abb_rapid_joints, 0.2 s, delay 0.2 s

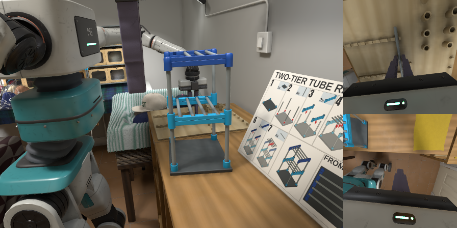R joints 141 80 -105 121 -63 115 -135, 299 -366 341, 0 -1 -100, 0 -100 1, 0. L joints 94 58 -117 86 -86 67 -56, 485 389 37, 0 0 -100, 99 12 0, 15. Torso joints 387. Base. Camera 333 -706 406, 4 95 -32, 100 -6 -6
T_ROB_R: MoveAbsJ [141.1,80.1,-105.2,120.9,-63.3,115.4,-134.6], vmax, fine, tool0;
T_ROB_R: g_MoveTo 0.0;
T_ROB_L: MoveAbsJ [93.8,58.2,-116.9,86.2,-86.4,66.5,-56.5], vmax, fine, tool0;
T_ROB_L: g_MoveTo 15.4;
Set_torso [386.7];
Set_base [0.0,0.0,0.0];

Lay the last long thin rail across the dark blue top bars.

T_ROB_R: g_MoveTo 0.4;
T_ROB_L: MoveAbsJ [92.4,57.7,-116.9,85.3,-86.5,65.3,-56.8], vmax, fine, tool0;
